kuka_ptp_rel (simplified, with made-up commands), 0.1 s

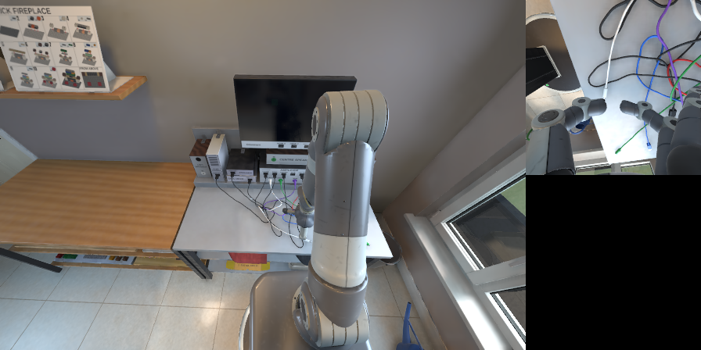R joints -2 29 -9 139 -5 12 9, 407 -63 109, 3 -8 -100, 96 -28 5, 20, tips 0 -23 158, 30 123 159, 0 21 160, -30 125 157. Torso joints 812. Base. Camera 19 153 921, 68 -3 -74, -4 -100 0

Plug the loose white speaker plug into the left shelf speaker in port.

PTP_REL {A1 0.73, A2 1.08, A3 0.37, A4 -0.25, A5 1.03, A6 -0.24, A7 0.70}
GRIP(20.2)
